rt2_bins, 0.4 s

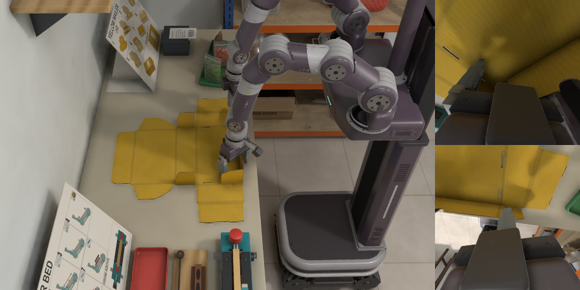R 450 -95 101, 7 1 -100, 34 -94 1, 0. L 450 134 13, 2 2 -100, -75 -66 -3, 94. Base. Camera 532 1272 1344, -2 -68 -73, -100 2 0

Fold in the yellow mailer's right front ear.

0 69 112 110 127 137 164 255 128 128 128 128 128 128 1 128 128 128
